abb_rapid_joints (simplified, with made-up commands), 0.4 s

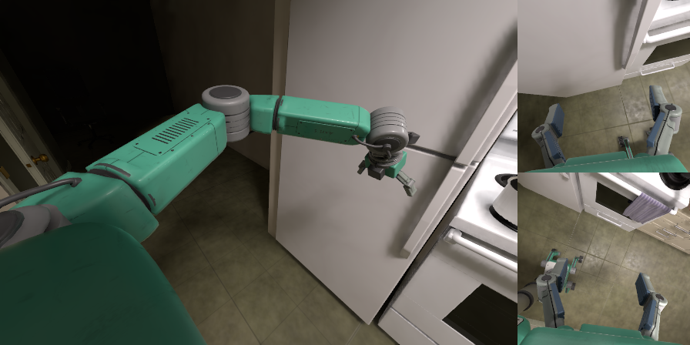R joints 158 60 64 122 -63 -95 51, 370 -334 1284, 34 -4 -94, 8 -99 8, 99. L joints 102 27 79 86 71 64 59, 685 138 1063, 57 -7 -82, -13 -99 0, 116. Torso joints 349. Base. Head 46 31. Camera 106 63 1375, 59 61 -52, 72 -70 0
T_ROB_R: MoveAbsJ [158.2,59.8,64.5,121.5,-63.3,-95.2,51.3], v10, fine, tool0;
T_ROB_R: g_MoveTo 98.8;
T_ROB_L: MoveAbsJ [102.1,26.6,78.8,86.1,71.5,64.2,58.6], v10, fine, tool0;
T_ROB_L: g_MoveTo 115.9;
Set_torso [349.1];
Set_base [0.0,0.0,0.0];
Set_head [45.8,31.4];

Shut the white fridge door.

Stop;
